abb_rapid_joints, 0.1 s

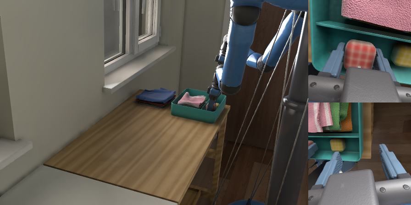R joints 10 21 86 14 -106 -42, 565 -249 186, 6 23 -97, 59 -79 -15, 74. L joints -43 13 76 -10 -87 71, 433 -62 66, 15 9 -98, 47 -88 -1, 56. Torso joints 766. Base. Camera -816 1409 875, 71 -59 -39, -63 -78 4
T_ROB_R: MoveAbsJ [10.3,21.1,86.1,14.4,-105.6,-42.1], vmax, fine, tool0;
T_ROB_R: g_MoveTo 74.3;
T_ROB_L: MoveAbsJ [-42.9,13.2,76.3,-9.8,-86.6,71.1], vmax, fine, tool0;
T_ROB_L: g_MoveTo 56.1;
Set_torso [765.8];
Set_base [0.0,0.0,0.0];

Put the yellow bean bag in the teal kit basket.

T_ROB_L: MoveAbsJ [-42.9,13.8,71.1,-9.8,-81.9,71.9], vmax, fine, tool0;
T_ROB_L: g_MoveTo 53.3;
Set_base [0.0,-0.1,0.0];
